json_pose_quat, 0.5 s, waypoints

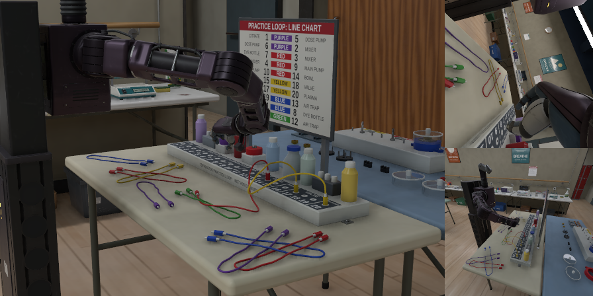R 455 -52 142, 31 59 -74, -55 75 37, 14, tips 13 21 105, 13 58 105, 5 36 62, -8 34 56, -18 33 50. Base. Camera -384 -1550 526, 48 85 -22, 87 -49 0
{"arm": {"position": [0.455, -0.052, 0.142], "rotation": [0.238, -0.233, 0.904, 0.267], "gripper": 0.014, "thumb": [0.013, 0.021, 0.105], "index": [0.013, 0.058, 0.105], "middle": [0.005, 0.036, 0.062], "ring": [-0.008, 0.034, 0.056], "little": [-0.018, 0.033, 0.050]}, "base": [0.000, 0.000, 0.000]}

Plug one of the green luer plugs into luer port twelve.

{"arm": {"position": [0.396, -0.055, 0.112], "rotation": [0.263, -0.501, 0.771, 0.291], "thumb": [0.013, 0.021, 0.104], "index": [0.013, 0.057, 0.105], "middle": [0.005, 0.036, 0.063], "ring": [-0.008, 0.034, 0.055], "little": [-0.018, 0.032, 0.050]}}
